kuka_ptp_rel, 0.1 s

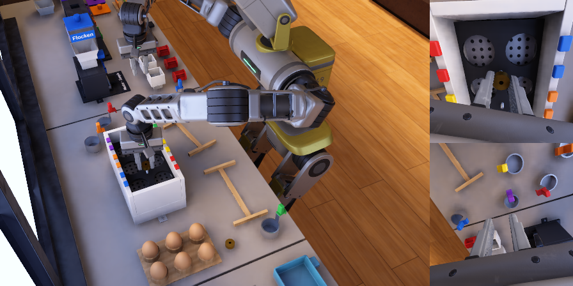R joints 122 61 -108 118 -74 95 -30, 369 -261 222, -1 -6 -100, 100 -9 0, 26. L joints 118 12 -129 89 -57 62 134, 464 53 129, 0 0 -100, 97 -26 0, 24. Torso joints 362. Base. Camera 629 900 1070, -29 -64 -71, -91 41 0

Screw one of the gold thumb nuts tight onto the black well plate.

L: PTP_REL {A1 -0.29, A2 -0.12, A3 -0.14, A4 -0.10, A5 -0.16, A6 -0.25, A7 0.04}
L: GRIP(0.0)
